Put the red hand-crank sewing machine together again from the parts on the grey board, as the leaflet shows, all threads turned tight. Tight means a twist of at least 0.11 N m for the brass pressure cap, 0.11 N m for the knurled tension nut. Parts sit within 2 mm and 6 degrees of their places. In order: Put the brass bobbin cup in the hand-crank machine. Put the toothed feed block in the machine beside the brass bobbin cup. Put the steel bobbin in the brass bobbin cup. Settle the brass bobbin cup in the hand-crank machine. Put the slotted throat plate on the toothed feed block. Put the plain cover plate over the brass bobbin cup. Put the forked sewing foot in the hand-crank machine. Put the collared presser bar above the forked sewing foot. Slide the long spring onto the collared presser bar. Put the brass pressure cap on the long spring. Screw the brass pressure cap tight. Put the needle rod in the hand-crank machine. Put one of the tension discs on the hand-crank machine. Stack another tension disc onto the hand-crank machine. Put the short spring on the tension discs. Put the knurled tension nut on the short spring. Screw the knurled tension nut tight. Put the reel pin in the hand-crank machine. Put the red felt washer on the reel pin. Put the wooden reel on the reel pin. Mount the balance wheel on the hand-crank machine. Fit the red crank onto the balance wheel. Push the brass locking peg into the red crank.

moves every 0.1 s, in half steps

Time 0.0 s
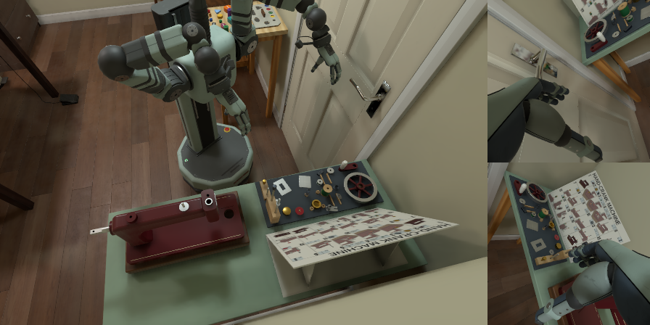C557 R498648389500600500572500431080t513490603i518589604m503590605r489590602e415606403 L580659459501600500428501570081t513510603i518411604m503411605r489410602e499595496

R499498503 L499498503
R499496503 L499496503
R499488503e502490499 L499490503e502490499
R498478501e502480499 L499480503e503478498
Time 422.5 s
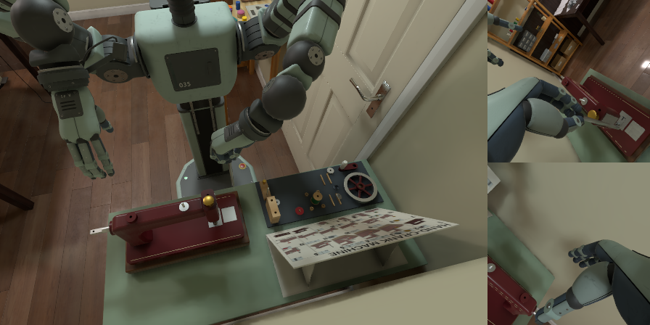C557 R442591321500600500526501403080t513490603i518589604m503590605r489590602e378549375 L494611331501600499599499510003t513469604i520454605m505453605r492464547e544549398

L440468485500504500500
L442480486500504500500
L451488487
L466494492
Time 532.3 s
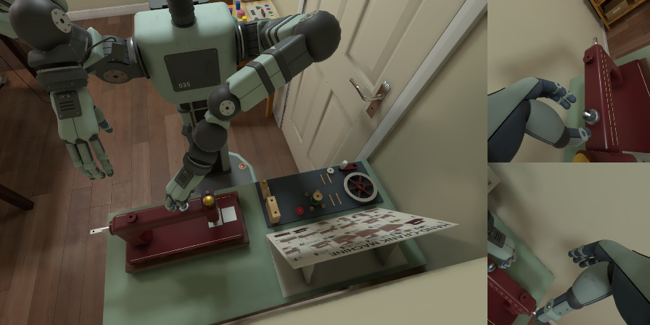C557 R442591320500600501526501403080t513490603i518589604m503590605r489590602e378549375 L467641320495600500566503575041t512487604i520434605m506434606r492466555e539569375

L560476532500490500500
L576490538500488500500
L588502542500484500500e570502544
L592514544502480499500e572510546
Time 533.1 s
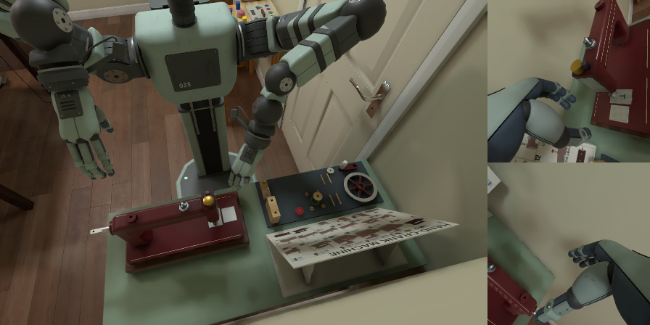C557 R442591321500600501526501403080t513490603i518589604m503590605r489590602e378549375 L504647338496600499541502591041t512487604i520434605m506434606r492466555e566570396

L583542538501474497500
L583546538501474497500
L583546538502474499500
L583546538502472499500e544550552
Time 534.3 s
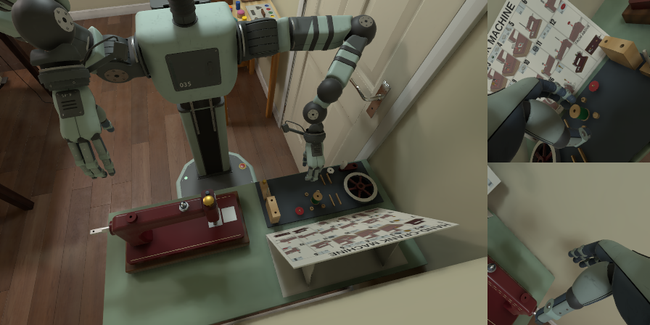C557 R442591321500600500526501403080t513490603i518589604m503590605r489590602e378549375 L559681363500600500481500598041t513487604i520434605m506434606r492466555e589605441

L579548539502478499500
L577548540501478497500
L577548543501480497500e475548567
L570542540499484498500e475532553
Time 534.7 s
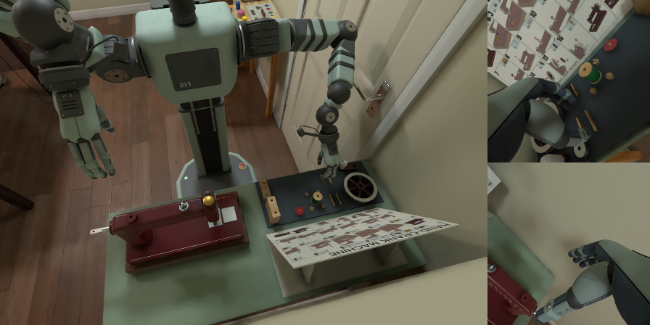C557 R442591321500600500526501403080t513490603i518589604m503590605r489590602e378549375 L576692372500600500466500594041t513487604i520434605m506434606r492466555e584618458

L559534535499488498500e479520538
L548526528501492497500e484518527
L536520522500494500500
L523512513500496500500
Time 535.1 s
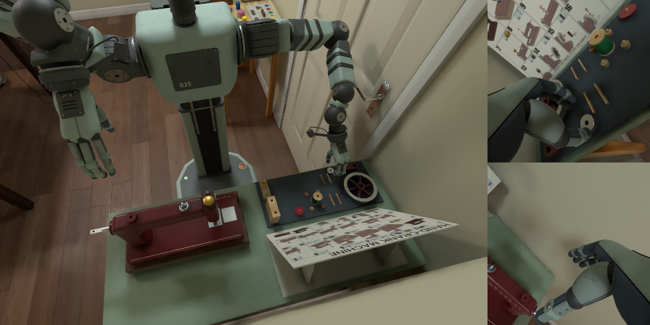C557 R442591321500600500526501403080t513490603i518589604m503590605r489590602e379549375 L586698377500600500461500592041t513487604i520434605m506434606r492466555e580622465

hold
hold
L497498502
hold
L498500501
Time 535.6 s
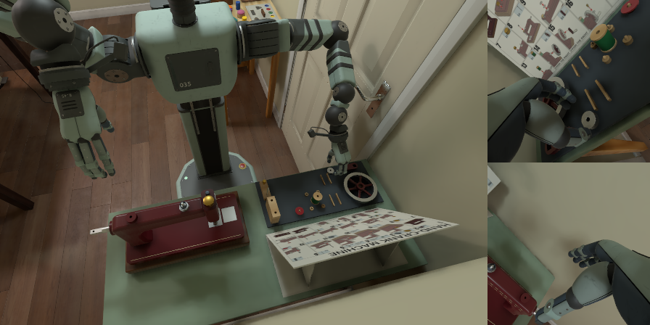C557 R442591321500600500526501403080t513490603i518589604m503590605r489590602e379549375 L587698378501600500461500592041t513487604i520434605m506434606r492466555e580622466

L498504501
L497508502
L497508502
L497508502
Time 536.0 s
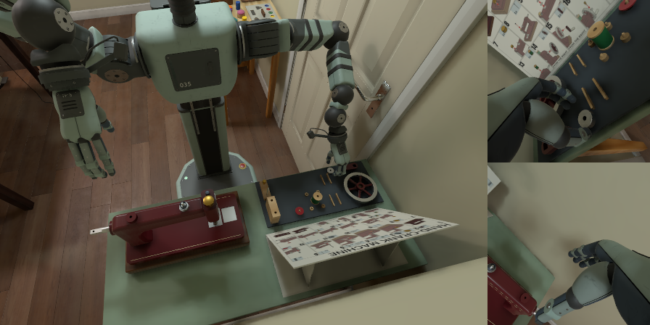C557 R442591321500600500526501403080t513490603i518589604m503590605r489590602e379549375 L587700378501600501461500592041t513487604i520434605m506434606r492466555e580622465

L498508501
L497508502
L497508502
L498508501499498498500
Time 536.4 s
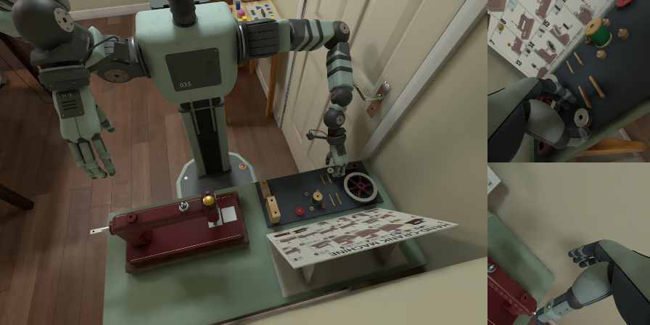C557 R442591321500600500526501403080t513490603i518589604m503590605r489590602e379549375 L587702378501600501460500592041t513487604i520434605m506434606r492466555e581622465

L497508502
L497508502
L498508501
L498506501
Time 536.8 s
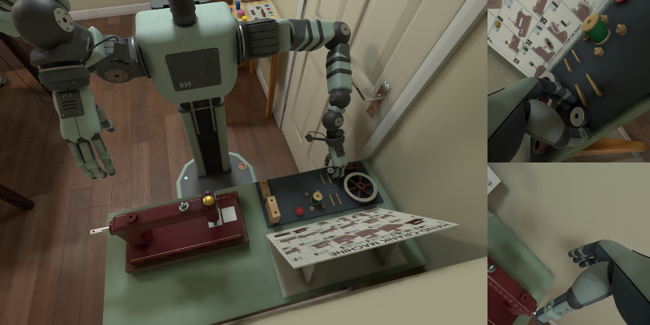C557 R442591321500600500526501403080t513490603i518589604m503590605r489590602e379549375 L587705378501600500460500592041t513487604i520434605m506434606r492466555e581622464

L498504501
L498502501
L498502501
L498502501
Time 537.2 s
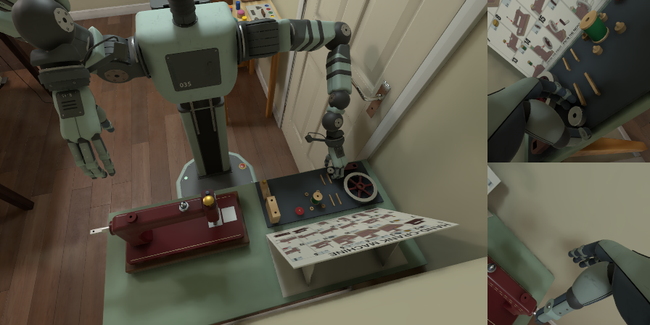C557 R442591321500600500526501403080t513490603i518589604m503590605r489590602e379549375 L587705378501600500460500592040t513487604i520434605m506434605r492466555e581622463

L498502501
L498502504
L498498501
L498498501i499499500
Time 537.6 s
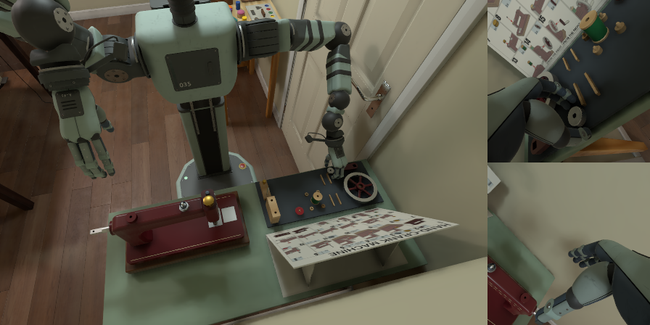C557 R442591321500600500526500403080t513490603i518589604m503590605r489590602e379549375 L587705378501600500460500592041t513487604i520434605m506434605r492466555e581622463

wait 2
Lm499499500
hold
L498498504t500497500i501502500m500503500
Lt500495500i501505500m500505500
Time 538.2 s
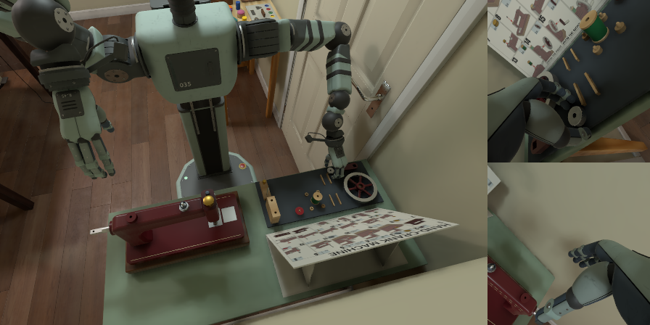C557 R442591321500600500526501403080t513490603i518589604m503590605r489590602e379549375 L587705378501600500460500592039t513486604i520434605m505435605r492466555e581622463

Lt500495500
Lt500496500i500505500m500505500
Lt500496500i500505500m500505500
Lt500496500i500505500m500505500
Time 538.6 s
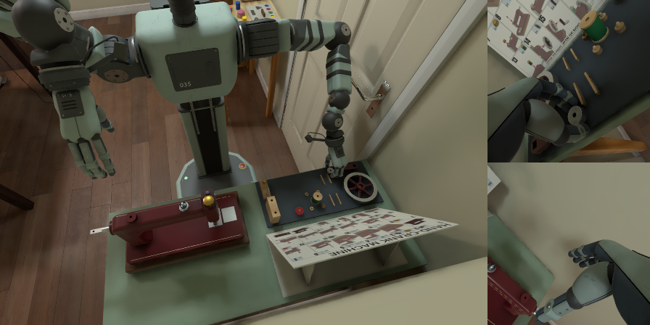C557 R442591321500600500526501403080t513490603i518589604m503590605r489590602e379549375 L587705378501600500460500592028t513481604i520441605m505441605r492466555e581622463

Lt500496500i500505500m500505500
Lt500496500i500505500m500505500
Lt500496500i500505500m500505500
Lt500501500i500505500m500501500
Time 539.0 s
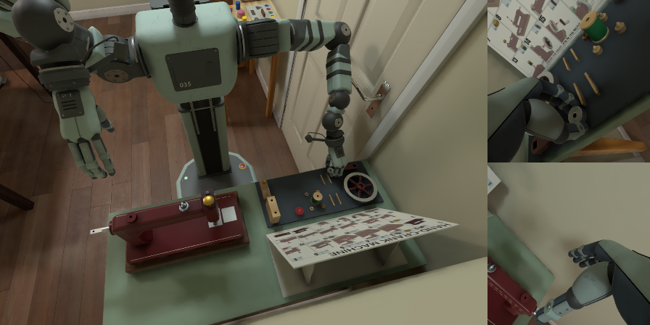C557 R442591321500600500526501403080t513490603i518589604m503590605r489590602e379549375 L587705378501600500460500592021t513479605i520446606m505445606r492466555e581622463

L498500501t500498499i499501499m500502499
Lt500492498i499502499m500504498
Lt501486497i499504499m500506498r500500497
L497500502t501488497i499504499m500505498
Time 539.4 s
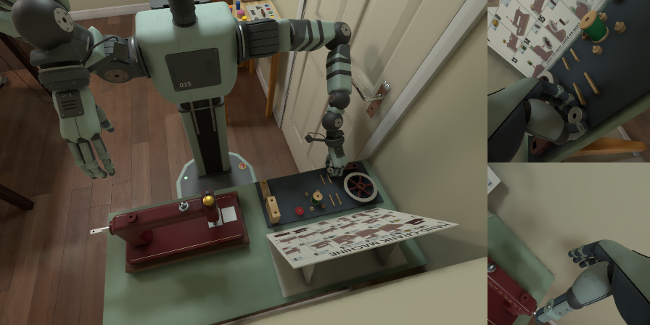C557 R442591321500600500526500403080t513490603i518589604m503590605r489590602e379549375 L587705378501600500460500592020t513479604i520446605m505446605r492466554e581622463

Lt501488497
Lt501487497i499505499m500506498r500500498
Lt502486496i499505498r500500498
Li499506498m500507497r500500498
Lt502485496r500500498
